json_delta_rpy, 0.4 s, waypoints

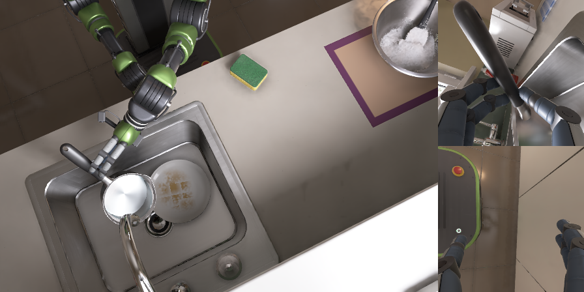R 298 -131 566, 28 36 -89, 95 5 32, 126, tips 0 -75 146, 12 74 147, -12 74 147. L 597 -406 1014, 42 -91 -3, -28 -10 -95, 17, tips 0 19 144, 12 -22 146, -12 -8 141. Camera 899 -234 1933, -21 12 -97, 51 86 0

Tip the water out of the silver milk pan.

{"right": {"position": {"x": -0.8, "y": 0.7, "z": 0.3}, "rotation": {"roll": -0.1, "pitch": 0.0, "yaw": 0.0}, "index": {"index_x": 0.0, "index_y": -0.1, "index_z": 0.0}, "middle": {"middle_x": 0.0, "middle_y": -0.1, "middle_z": 0.0}}, "left": {"position": {"x": 13.1, "y": 4.3, "z": 10.7}, "rotation": {"roll": -3.8, "pitch": 9.9, "yaw": -0.3}, "grip": 0.03, "thumb": {"thumb_x": 0.0, "thumb_y": -23.6, "thumb_z": -9.9}, "index": {"index_x": 0.0, "index_y": 24.8, "index_z": -9.9}, "middle": {"middle_x": 0.0, "middle_y": 5.5, "middle_z": -2.6}}}
